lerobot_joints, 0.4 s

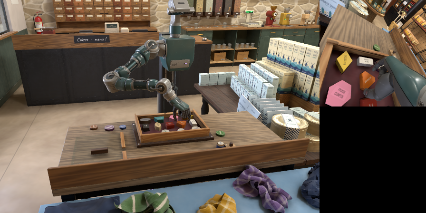R joints 41 55 -55 118 65 -58 -2, 459 -95 61, 0 1 -100, 57 82 1, 37, tips 15 11 124, 16 82 125, 7 44 68, -10 41 59, -21 39 53. Torso joints 743. Base. Camera 1646 -576 699, -88 26 -40, 28 96 1
{"j1.pos": 41.3, "j2.pos": 55.2, "j3.pos": -55.1, "j4.pos": 118.3, "j5.pos": 65.4, "j6.pos": -57.5, "j7.pos": -2.2, "grip.pos": 39, "thumb_x.pos": 15.3, "thumb_y.pos": 11.2, "thumb_z.pos": 124.5, "index_x.pos": 15.5, "index_y.pos": 82.2, "index_z.pos": 125.3, "middle_x.pos": 6.6, "middle_y.pos": 44.4, "middle_z.pos": 67.5, "ring_x.pos": -9.8, "ring_y.pos": 41.3, "ring_z.pos": 59.2, "little_x.pos": -21.5, "little_y.pos": 39.4, "little_z.pos": 53.4, "t1.pos": 743.3, "forward.pos": 0.0, "left.pos": 0.0, "turn_left.pos": 0.0}

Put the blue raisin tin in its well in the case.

{"j1.pos": 48.0, "j2.pos": 43.4, "j3.pos": -55.6, "j4.pos": 113.8, "j5.pos": 48.6, "j6.pos": -68.7, "j7.pos": 17.1, "grip.pos": 32, "thumb_x.pos": 15.3, "thumb_y.pos": 16.3, "thumb_z.pos": 124.5, "index_x.pos": 15.4, "index_y.pos": 78.0, "index_z.pos": 125.3, "middle_x.pos": 6.6, "middle_y.pos": 43.4, "middle_z.pos": 73.9, "ring_x.pos": -9.8, "ring_y.pos": 40.3, "ring_z.pos": 65.4, "little_x.pos": -21.0, "little_y.pos": 39.0, "little_z.pos": 59.4, "t1.pos": 743.3, "forward.pos": 0.0, "left.pos": 0.1, "turn_left.pos": 0.0}
